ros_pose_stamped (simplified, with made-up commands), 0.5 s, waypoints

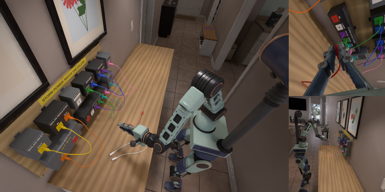R 532 193 245, 86 -37 -36, 30 -20 93, 10. Base. Camera 339 626 992, 12 -69 -71, -97 -24 7
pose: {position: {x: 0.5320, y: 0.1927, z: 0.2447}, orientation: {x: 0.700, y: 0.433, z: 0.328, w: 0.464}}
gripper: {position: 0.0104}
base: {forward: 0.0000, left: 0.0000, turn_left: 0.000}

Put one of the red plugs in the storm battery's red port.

pose: {position: {x: 0.5320, y: 0.1926, z: 0.2449}, orientation: {x: 0.700, y: 0.433, z: 0.328, w: 0.464}}
gripper: {position: 0.0000}
base: {forward: -0.0001, left: 0.0789, turn_left: 0.002}
